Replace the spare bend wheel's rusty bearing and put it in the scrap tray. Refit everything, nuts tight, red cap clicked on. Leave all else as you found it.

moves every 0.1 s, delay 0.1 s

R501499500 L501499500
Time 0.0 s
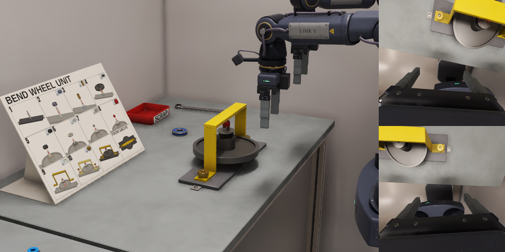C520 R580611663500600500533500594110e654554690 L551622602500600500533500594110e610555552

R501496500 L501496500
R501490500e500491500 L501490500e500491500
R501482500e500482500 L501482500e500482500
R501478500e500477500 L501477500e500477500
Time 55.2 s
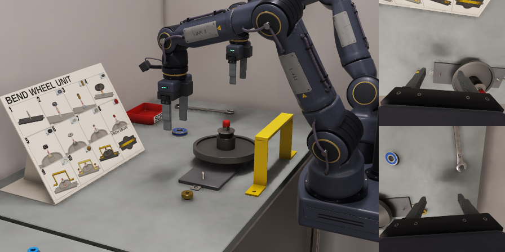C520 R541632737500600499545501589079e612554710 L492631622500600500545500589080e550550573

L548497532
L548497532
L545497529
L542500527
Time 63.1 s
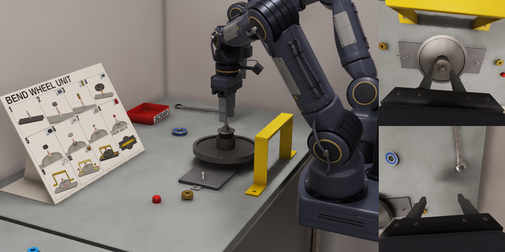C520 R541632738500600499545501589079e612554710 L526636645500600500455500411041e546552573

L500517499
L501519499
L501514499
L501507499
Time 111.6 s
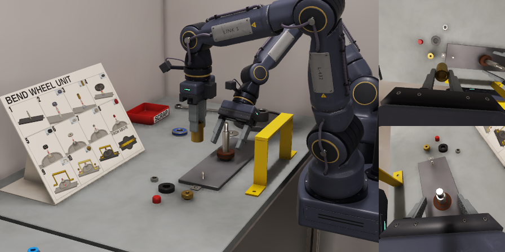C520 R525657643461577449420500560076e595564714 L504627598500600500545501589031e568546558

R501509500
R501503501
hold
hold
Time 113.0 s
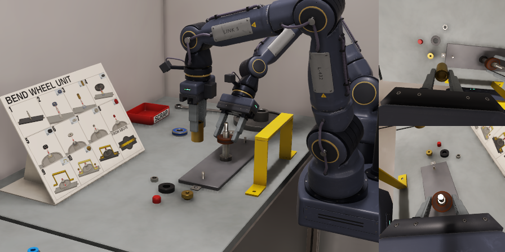C520 R524651643462577448420500560050e598563714 L504627598500600500545501589031e568546558

R499449502500501501500
R493466513500505501500
R486485526500510500500
R478500538500514500500
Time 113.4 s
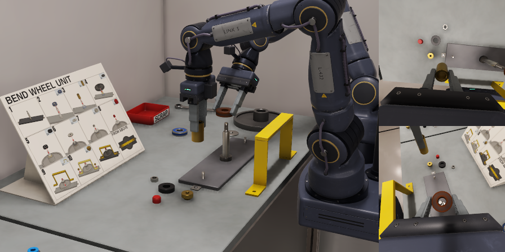C520 R523630646459576450423500563050e609557712 L505627598500600500545501589031e568546558

R474507546500517500500
R473510548500518500500
R474509548500518501500
R473509549500519501500
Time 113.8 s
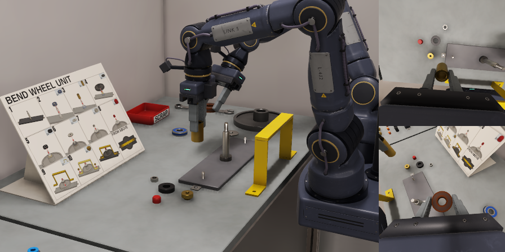C520 R513633663450577459438501578050e609557713 L504627598500600500545501589031e568546558

R473509549500519500500
R473509548500518500500
R474509548501518500500
R473510548500519501500
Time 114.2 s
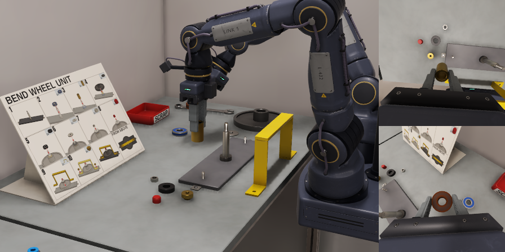C520 R500638686440577476463501593050e605559713 L504627598500600500545501589031e568546558

R472509549500519501500
R474509548500518500500
R473509549501518500500e476512498
R473509547501518501500
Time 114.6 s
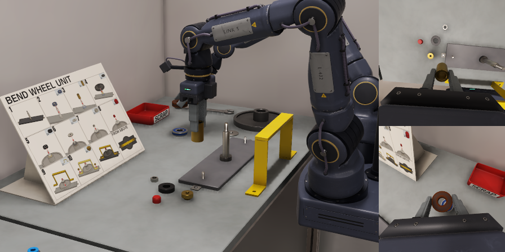C520 R488642707436577493490501599050e597562712 L504627598500600500545501589031e568546558

R473510548500519501500
R473509549500519500500
R473509548500518500500
R473509548500518501500
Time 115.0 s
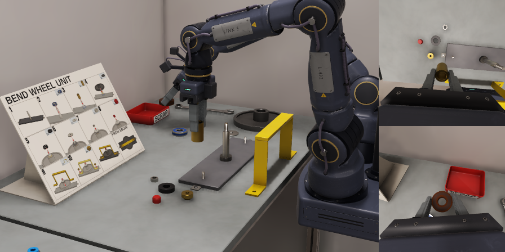C520 R476647727437577510516501599050e586568710 L504627598500600500545501589031e568546558

R474509546500518501500
R478507539501515500500
R484505529501511500500
R492502516500507501500
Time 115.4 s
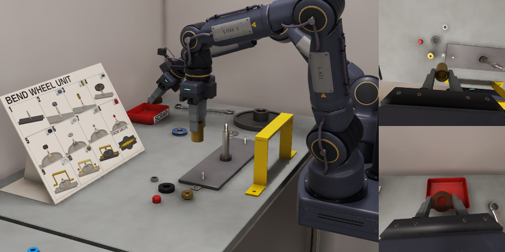C520 R466651745441577524538500592050e573580709 L504627598500600500545501589031e569546558

R498500506500503501500
hold
hold
hold
hold
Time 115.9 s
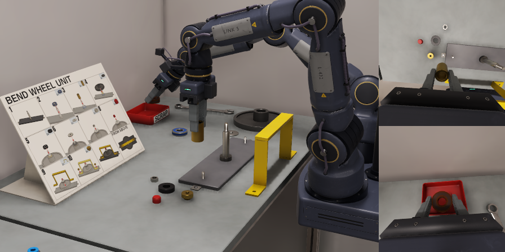C520 R464651748441576527542501591050e571584708 L504627598500600500545501589031e569546558

hold
R492508505
R484519509
R486530508
R494530503
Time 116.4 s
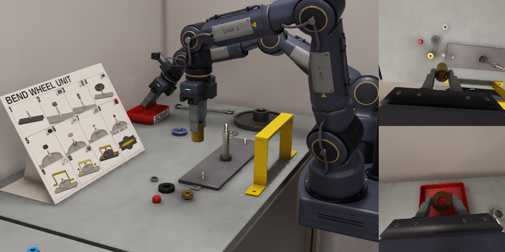C520 R460657750442577527542501591050e567591709 L504627598500600500545501589031e569546558

R500524501
R501516500500500500500
R501507500
R501503499500500500517
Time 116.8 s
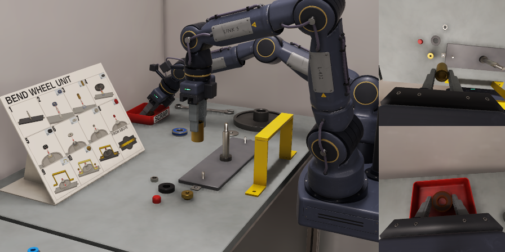C520 R459666751441577527542501591050e564598710 L504627598500600500545501589031e569546558

hold
hold
hold
hold
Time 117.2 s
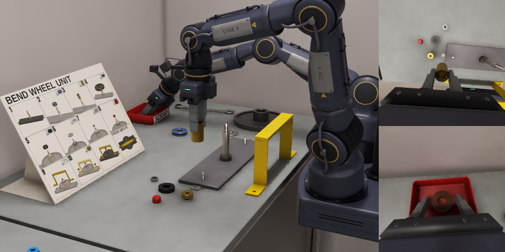C520 R459667751441576527542501591067e564599710 L504627598500600500545501589031e569546558

hold
R501485500
R502471499
R504464496500498500500
R509469491500496500520
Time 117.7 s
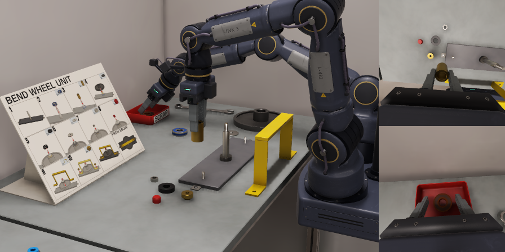C520 R459659751441576527542501591067e565596709 L504627598500600500545501589031e568546558

R518482481500492500500
R527495469500487500500
R533502461500484500500
R535504459500483500500
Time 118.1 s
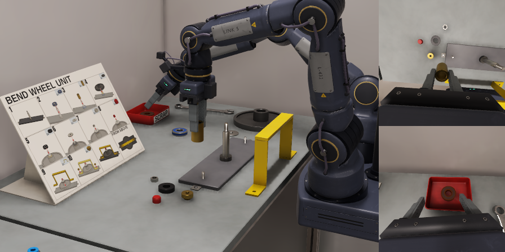C520 R467654741438576518528500596087e573583710 L504627598500600500545500589031e568546558

R534506459500482499500
R534506459500482499500
R535506459500482500500
R534505460500483500500
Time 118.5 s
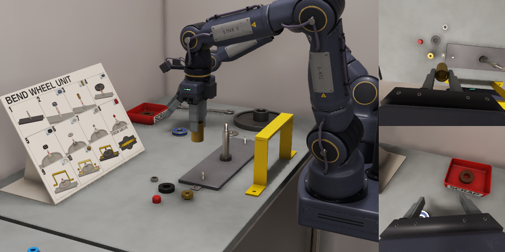C520 R481656723436577503504500600087e585572714 L504627598500600500545501589031e568546558

R528505467500486500500
R522504475499489500500
R513502486499493499500
hold
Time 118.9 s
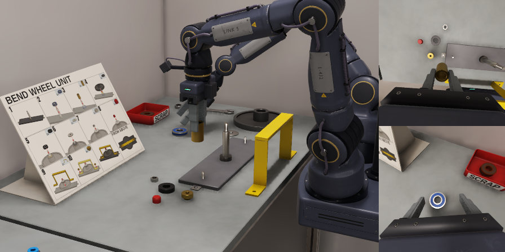C520 R491658712436576491486500599087e594569719 L505627598500600500545501589031e568546558

R500500499500500500500
hold
hold
hold
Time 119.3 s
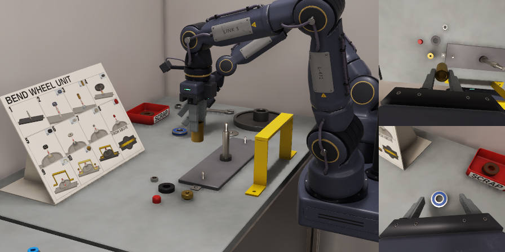C520 R492658710437577490484500599087e594569719 L504627598500600500545501589031e568546558

hold
R495510495
R491521491
R492524491
R498517497500500500500
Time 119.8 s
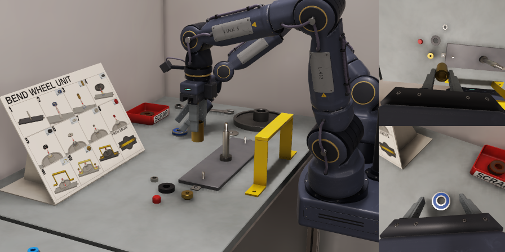C520 R489664708437577490484500599087e591571718 L504627598500600500545501589031e568546558

R501509499
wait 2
R501499500500500500460
R501499500500500500460
R501499500500500500460
hold
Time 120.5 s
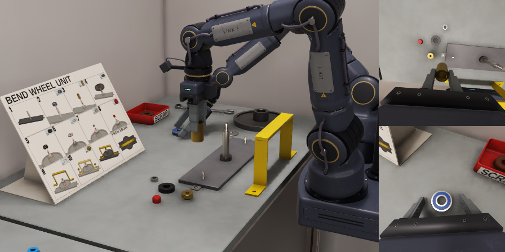C520 R489668708437577490484500599087e588574719 L504627598500600500545501589031e568546558

hold
R500499500500500500467
hold
R501499500
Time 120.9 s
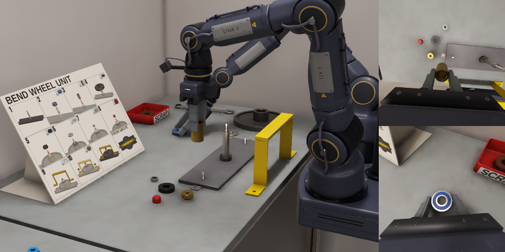C520 R489668708437577490484500599051e588574719 L504627598500600500545501589031e568546558

hold
hold
hold
hold
R502486498
